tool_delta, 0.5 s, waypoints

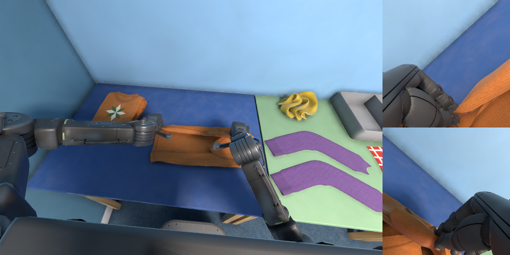R 168 537 348, 6 96 28, 20 -29 94, 0, tips 12 35 106, 19 44 106, 3 43 107, -11 38 102, -24 40 92. L -136 563 405, 1 98 22, -4 22 -98, 0, tips 13 -31 105, 18 -43 106, 3 -43 106, -11 -38 102, -24 -40 92. Base. Head 5 54. Camera 1380, 0 81 58, 100 0 0

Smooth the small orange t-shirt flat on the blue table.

R496469527494498508500t507543474i496475487m502486492r500500500l500501500 L499513512504500500500t506460475i496525487m501511494r500500500l500500500 B500500500
